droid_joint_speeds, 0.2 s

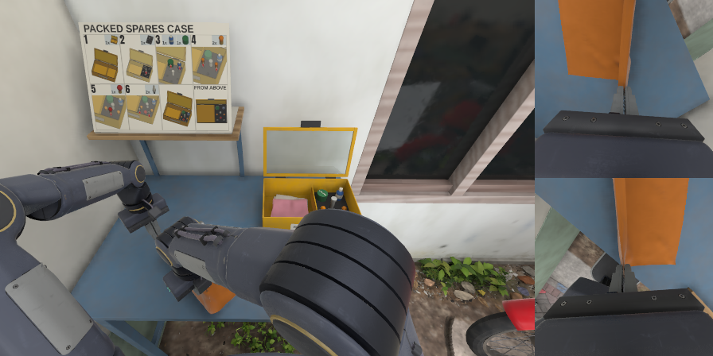R joints -74 48 -21 96 6 50 6, 296 171 119, 5 7 -100, 73 -68 -1, 2. L joints 14 25 2 93 -21 64 -135, 451 335 120, -8 -5 -100, -73 68 3, 2. Torso joints 475. Base. Head 0 41. Camera 56 2 696, 75 0 -66, 0 -100 0

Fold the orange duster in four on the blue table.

[0.16, -0.06, 0.05, 0.06, 0.04, -0.06, -0.16, 0.98, -0.11, 0.11, -0.01, -0.11, -0.07, 0.11, 0.14, 0.97, 0.000, 0.000, 0.000, 0.00, 0.00, 0.00]
